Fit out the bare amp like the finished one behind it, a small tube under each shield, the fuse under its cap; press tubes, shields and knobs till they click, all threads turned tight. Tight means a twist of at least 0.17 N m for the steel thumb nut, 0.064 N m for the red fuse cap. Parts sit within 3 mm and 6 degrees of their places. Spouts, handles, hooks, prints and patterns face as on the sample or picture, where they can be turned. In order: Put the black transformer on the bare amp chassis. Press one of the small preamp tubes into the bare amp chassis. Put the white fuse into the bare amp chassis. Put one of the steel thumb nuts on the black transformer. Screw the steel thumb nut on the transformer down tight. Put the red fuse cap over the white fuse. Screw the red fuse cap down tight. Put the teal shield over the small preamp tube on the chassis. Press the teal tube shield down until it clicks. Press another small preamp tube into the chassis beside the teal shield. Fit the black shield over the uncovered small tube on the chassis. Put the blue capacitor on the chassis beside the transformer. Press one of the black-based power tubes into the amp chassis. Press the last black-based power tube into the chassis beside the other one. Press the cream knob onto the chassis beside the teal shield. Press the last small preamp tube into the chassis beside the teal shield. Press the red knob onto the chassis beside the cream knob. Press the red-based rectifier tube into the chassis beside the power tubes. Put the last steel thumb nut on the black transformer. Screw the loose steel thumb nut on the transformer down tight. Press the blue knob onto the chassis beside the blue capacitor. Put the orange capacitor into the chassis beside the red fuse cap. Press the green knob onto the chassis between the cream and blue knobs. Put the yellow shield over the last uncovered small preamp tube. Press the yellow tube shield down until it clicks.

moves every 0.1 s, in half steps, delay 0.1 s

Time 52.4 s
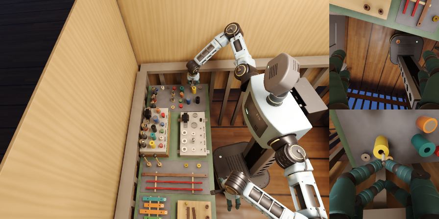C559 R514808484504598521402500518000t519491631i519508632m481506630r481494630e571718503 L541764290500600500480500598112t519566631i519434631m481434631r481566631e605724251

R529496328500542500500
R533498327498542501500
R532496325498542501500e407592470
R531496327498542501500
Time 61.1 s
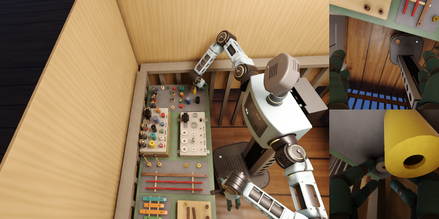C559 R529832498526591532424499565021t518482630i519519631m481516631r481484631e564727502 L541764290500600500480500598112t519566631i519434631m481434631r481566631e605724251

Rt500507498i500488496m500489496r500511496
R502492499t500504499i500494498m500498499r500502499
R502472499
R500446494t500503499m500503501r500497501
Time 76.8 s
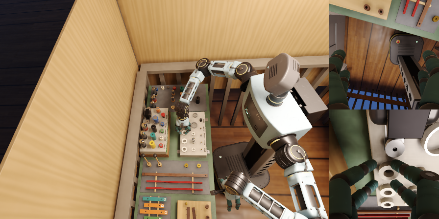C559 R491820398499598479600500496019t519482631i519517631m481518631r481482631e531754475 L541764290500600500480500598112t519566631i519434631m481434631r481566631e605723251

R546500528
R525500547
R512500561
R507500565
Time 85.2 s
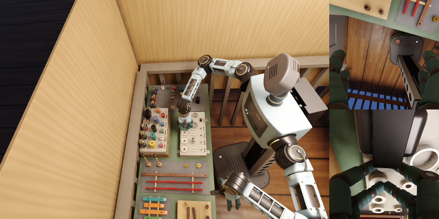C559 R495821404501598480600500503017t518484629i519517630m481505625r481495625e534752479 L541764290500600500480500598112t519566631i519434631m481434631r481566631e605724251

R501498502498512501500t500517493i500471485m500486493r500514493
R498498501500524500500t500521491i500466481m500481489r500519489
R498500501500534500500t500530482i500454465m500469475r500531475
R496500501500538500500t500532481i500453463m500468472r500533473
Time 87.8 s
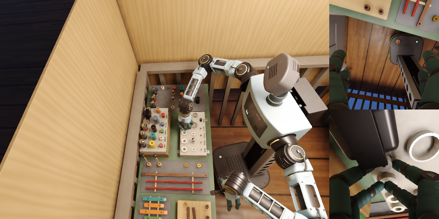C559 R494820405495598480597500476024t518480630i519520631m481508627r481492627e535752480 L541764290500600500480500598112t519566631i519434631m481434631r481566631e605724251

R511498501500436500500t501493501m500513503r500487503
R511498501498434501500t501497501m500512503r500488503
R511498501498436501500t500500501m500508503r500492503
R506498500500454500500m500505502
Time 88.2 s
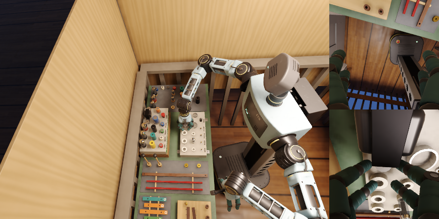C559 R495820405503598479599500512033t519475631i519524631m481521630r481479630e534751480 L541764290500600500480500598112t519566631i519434631m481434631r481566631e605724251

R504498501500474500500t500501500m500503501r500497501
hold
R502500501
hold
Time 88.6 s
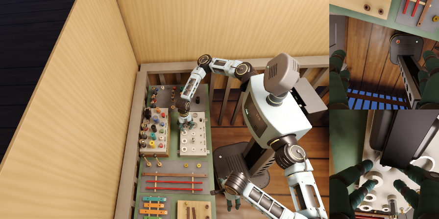C559 R496820405505598480597500523032t519476631i519524631m481524631r481476631e534751479 L541764290500600500480500598112t519566631i519434631m481434631r481566631e605724251

hold
R500500500500512500500
R498500499500522500500
R498500499500532500500
R498498501500534500500
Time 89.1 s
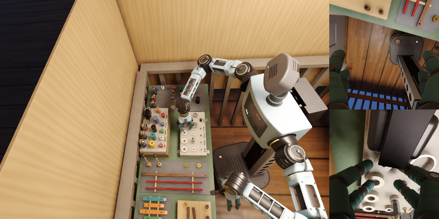C559 R495820405503598479599500514032t519476631i519524631m481524631r481476631e534752479 L541764290500600500480500598112t519566631i519434631m481434631r481566631e605724251

R498498501500536500500
R498498501500534500500t500505500i500496500m500495500r500505500
R498500501500524500500
R500502500t500505500i500496500m500495500
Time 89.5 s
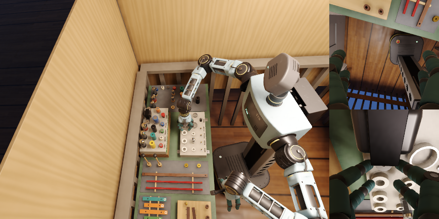C559 R495820404499598479600500495026t519479631i519522631m481521631r481479631e535752480 L541764290500600500480500598112t519566631i519434631m481434631r481566631e605724251

R501504502t500504500i500496500m500496500r500504500
Rt500503499i500496499m500495499r500504499
R502504501t500511496i500484494m500484494r500516494
Rt500518492i500473487m500473486r500527487
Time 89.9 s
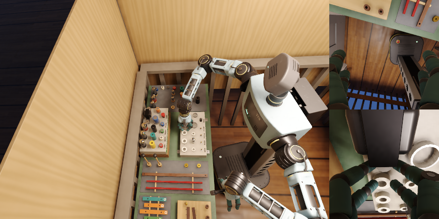C559 R494821404499598479600500493020t519483631i519518630m481514630r481485630e535752480 L541764290500600500480500598112t519566631i519434631m481434631r481566631e605724251

Rt500519491i500471486m500475486r500525486
R502500501500502500500t500518493i500473488m500485492r500515492
R501498502500514500500t500516494i500476490m500488494r500512494
R499498502500526500500t500519492i500472486m500484491r500516491
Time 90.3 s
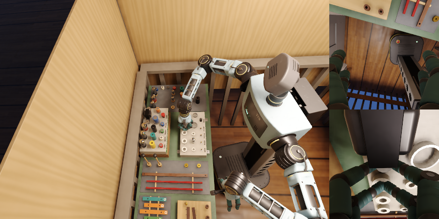C559 R494821404499598479600500492017t518483630i519517630m481505626r481494626e535752480 L541764290500600500480500598112t519566631i519434631m481434631r481566631e605724251

R499500502498534501500t500529484i500459472m500471478r500529479
R497500503498538501500t500533480i500455465m500467472r500534472
R497500503500540500500t500534479i500454464m500466471r500534471
R497498503500538500500
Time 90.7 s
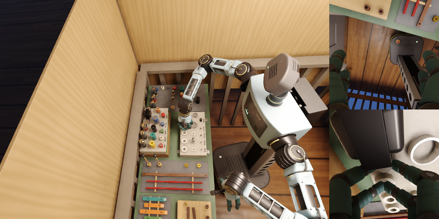C559 R493821405494598480596500472016t518484630i519517630m481504626r481495626e535753480 L541764290500600500480500598112t519566631i519434631m481434631r481566631e605724251

R499498502500528500500
hold
hold
hold
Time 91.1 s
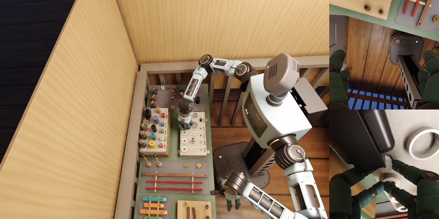C559 R493821405492598480592499461016t518484630i519517630m481504626r481495626e536753480 L541764290500600500480500598112t519566631i519434631m481434631r481566631e605724251

hold
R502498499501498502500t501526486i500462475m500473480r500527480
R504496499501494502500t500509497i500485495m500490495r500510495
R504496499501490502500t500499500i500501500m500501500r500499500
R504494501500486500500
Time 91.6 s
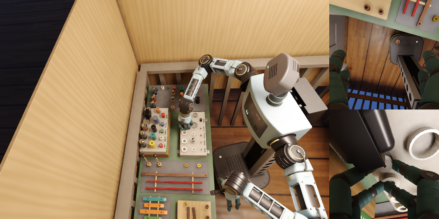C559 R493821405492598480593500463019t518483630i519518631m481506627r481494627e536753480 L541764290500600500480500598112t519566631i519434631m481434631r481566631e605724251

R506496500500470500500t500498500i500503500m500502500r500498500
R508496500500454500500t500496499i500504499m500505500r500495500
R510498499500440500500t500494500i500506500m500512502r500489502
R510500499500436500500i500503500m500513503r500487503
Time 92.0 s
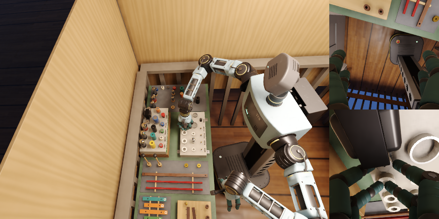C559 R494820405497598479599500484027t518478630i519522630m481511627r481489627e535752480 L541764290500600500480500598112t519566631i519434631m481434631r481566631e605724251

R511500501500434500500t501498501i500502501m500512503r500489503
R509498501500436500500r500492503
R507498502500454500500m500505502
Rm500503501r500497501
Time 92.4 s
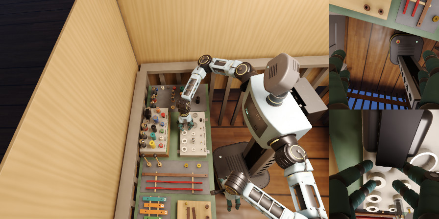C559 R495820405504598480598500519032t519476631i519524631m481522630r481478631e534752479 L541764290500600500480500598112t519566631i519434631m481434631r481566631e605724251

hold
hold
hold
hold
R500500500500510500500
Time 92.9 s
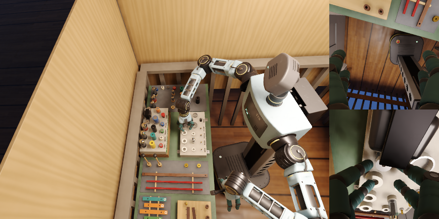C559 R496820405505598480597500523032t519476631i519524631m481524631r481476631e534752479 L541764290500600500480500598112t519566631i519434631m481434631r481566631e605724251

R500500500500520500500t500504500i500495500m500495500r500505500
R500500500
R500500500500512500500t500504500i500495500r500505500
R500502500t500504500i500496500m500496500r500504500
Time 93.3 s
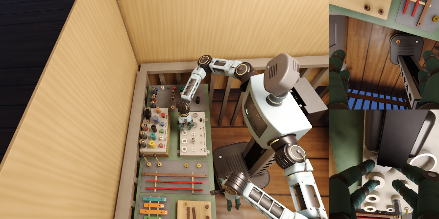C559 R495820405504598479599499515024t519480631i519520631m481520631r481480631e534752479 L541764290500600500480500598112t519566631i519434631m481434631r481566631e605724251

Rt500506498i500490497m500490497r500510497
R502504501t500517493i500473487m500474488r500527487
Rt500526487i500460475m500463477r500537476
Rt500522489i500465479m500474483r500526483
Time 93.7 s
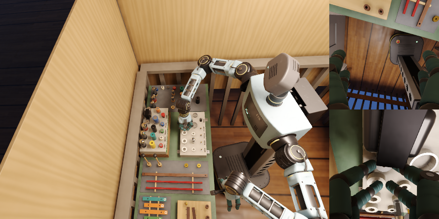C559 R495821404503598479599499514018t519483630i519517630m481505626r481495626e534752479 L541764290500600500480500598112t519566631i519434631m481434631r481566631e605724251

R501500502501502502500t500521491i500468483m500481489r500519489
R499498504501512502500t500518493i500471486m500484492r500515492
R499498502498524501500t500521491i500467482m500481489r500519489e501494504
R497498503498532501500t500531482i500455466m500468474r500532474
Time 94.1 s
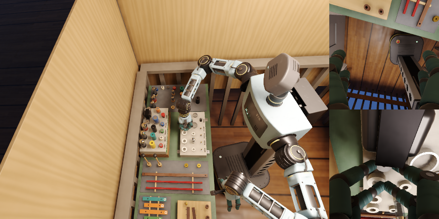C559 R495821404502598480600500508018t519483630i519517630m481505627r481495626e534752479 L541764290500600500480500598112t519566631i519434631m481434631r481566631e605723251

R496500501498536501500t500533480i500453463m500467471r500534471
R496500501500538500500i500453462m500466470
R496498501500538500500t500528485i500458470m500471478r500529478
R496498501500540500500t500527486i500459472m500473479r500527480
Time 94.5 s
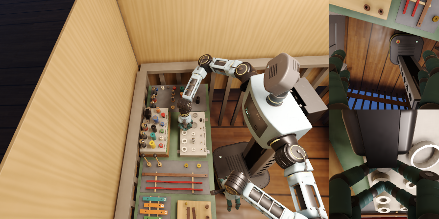C559 R494821404498598479599500487016t518484629i519516630m481505627r481496626e535752480 L541764290500600500480500598112t519566631i519434631m481434631r481566631e605723251

R497498503500540500500t500530483i500456467m500469475r500530475
R497498503500540500500t500532480i500453462m500466470r500534470
R497500503500536500500
R499498502500526500500
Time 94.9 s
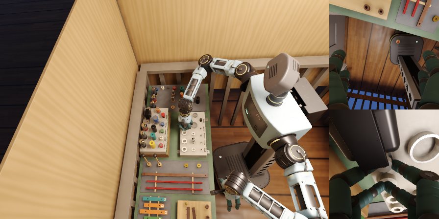C559 R493821405493598480594500466016t518484629i519516630m481505627r481496626e535753480 L541764290500600500480500598112t519566631i519434631m481434631r481566631e605723251

hold
hold
hold
hold
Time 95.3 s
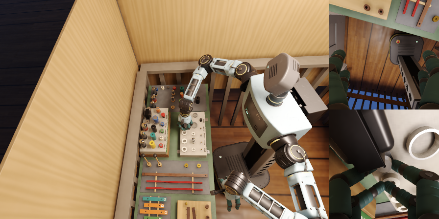C559 R493821405492598481592500461016t517484629i519516630m481505627r481496626e536753480 L541764290500600500480500598112t519566631i519434631m481434631r481566631e605723251

hold
hold
hold
hold
hold
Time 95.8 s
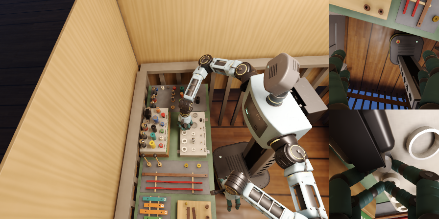C559 R493821405492598481592500461016t517484629i519516630m481505627r481496626e536753480 L541764290500600500480500598112t519566631i519434631m481434631r481566631e605723251

R502496499501498502500t501518492i499472485m500480487r500519487
R502494499501494502500t500499500i500499500m500501500r500501500
R502494499500490500500t500498500i500502500m500502500r500498500
R504494499500486500500t500499500i500501500m500501500r500499500
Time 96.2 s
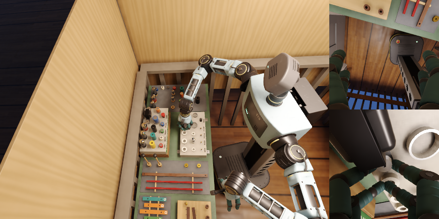C559 R493820405492598481593500463020t518482630i519518631m481507627r481494627e535753480 L541764290500600500480500598112t519566631i519434631m481434631r481566631e605723251

R506496500500470500500t500499500i500501500m500501500r500498500
R508498500500454500500t500497500i500503499m500505500r500495500
R511498501500442500500t500494500i500505499m500511502r500488502
R511498501500436500500t501493501i500505500m500513503r500487503
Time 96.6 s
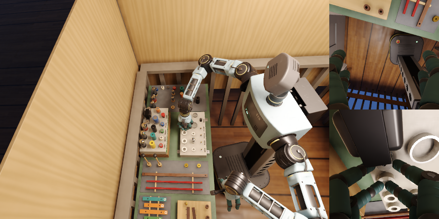C559 R494820405497598479599500484027t518478630i519521630m481512628r481489627e535752480 L541764290500600500480500598112t519566631i519434631m481434631r481566631e605723251

R511498501500434500500t501498501m500511503r500489503
R509500501498436501500i500501501m500507502r500492502
R506500500498454501500m500504501
Rr500497501
